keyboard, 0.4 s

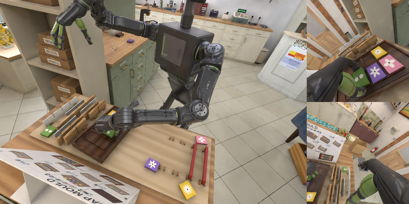R -287 227 594, 0 100 0, -74 0 -67, 96, tips 15 -12 123, 21 106 124, 4 106 125, -13 107 122, -28 104 102. L -153 577 454, -2 99 12, 89 7 -45, 51, tips 15 -12 124, 24 -78 125, 6 -78 126, -10 -43 56, -22 -42 51. Base. Camera 647, 6 64 77, 99 -10 0

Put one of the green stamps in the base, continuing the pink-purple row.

L> d1 f8 s2 k1 j1 x14
